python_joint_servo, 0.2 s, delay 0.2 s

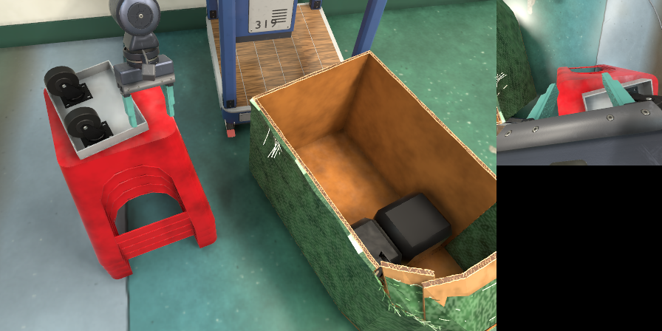R joints 51 52 17 112 30 -1 -96, 736 -474 691, 37 -4 -93, 36 -91 19, 76. Camera 1332 -374 1389, -53 10 -84, 17 99 2
arm.servo_j([0.883, 0.909, 0.293, 1.950, 0.532, -0.015, -1.677])
arm.gripper.move(0.076)

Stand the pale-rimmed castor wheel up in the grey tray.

arm.servo_j([0.762, 0.949, 0.336, 1.981, 0.571, -0.097, -1.578])
arm.gripper.move(0.068)
